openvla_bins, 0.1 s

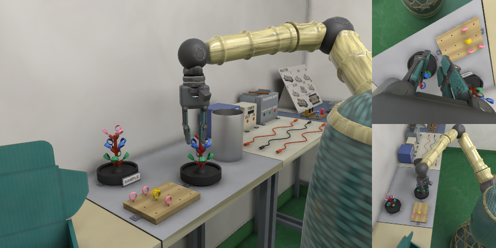R 26 35 909, 2 98 20, -100 4 -9, 28. Camera 1261, -2 -97 -26

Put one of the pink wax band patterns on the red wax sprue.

119 130 125 121 158 137 64
